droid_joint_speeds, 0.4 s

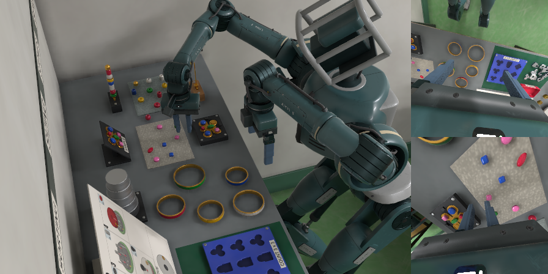R joints 119 42 -113 100 -68 85 -15, 457 -194 43, -1 1 -100, 93 -38 -2, 24. L joints 149 37 -107 106 139 -98 65, 324 138 230, 0 0 -100, 0 100 0, 110. Torso joints 266. Base. Camera 675 1144 1227, -15 -72 -67, -96 26 -6

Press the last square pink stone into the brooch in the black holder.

[-0.09, -0.07, -0.03, -0.18, -0.04, -0.04, 0.08, 0.78, 0.00, 0.00, 0.00, 0.00, 0.00, 0.00, 0.00, 0.00, 0.000, 0.000, 0.000, 0.000]
